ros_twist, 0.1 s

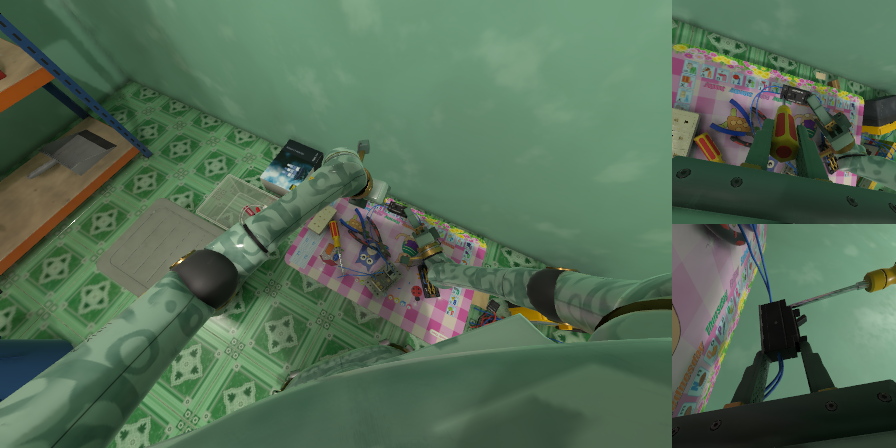R 540 -341 353, 100 7 1, -4 45 89, 38. L 563 -208 486, 11 -50 -86, -72 -64 28, 25. Camera 298 -17 1013, 38 -11 -92, -29 -96 0

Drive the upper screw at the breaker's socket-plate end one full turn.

right_twist: {linear: {x: 0.000, y: 0.000, z: 0.000}, angular: {x: 0.00, y: 0.00, z: 0.00}}
right_gripper: {position: 0.028}
left_twist: {linear: {x: 0.018, y: -0.018, z: 0.008}, angular: {x: 0.16, y: 0.10, z: -0.08}}
left_gripper: {position: 0.015}
